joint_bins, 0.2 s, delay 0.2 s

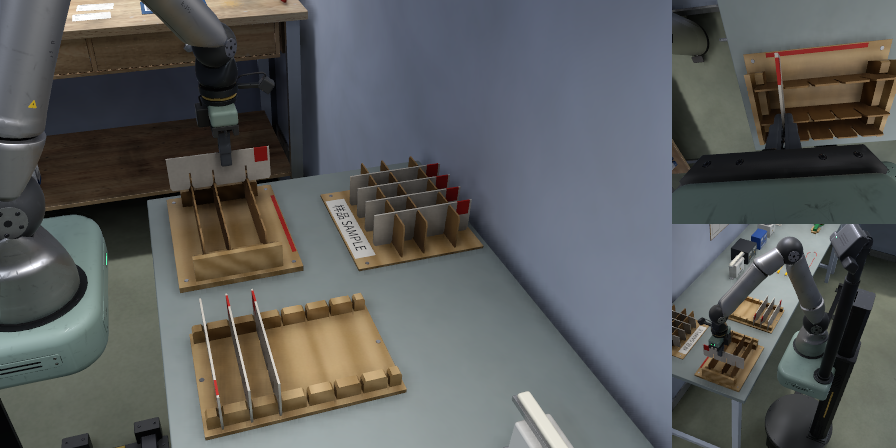R joints -19 19 20 120 -9 43 45, 379 253 130, 0 0 -100, 0 -100 0, 2. Torso joints 515. Base. Camera 274 -819 725, 24 78 -58, 96 -29 1

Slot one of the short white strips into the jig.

125 137 124 131 123 117 132 0 128 128 128 128
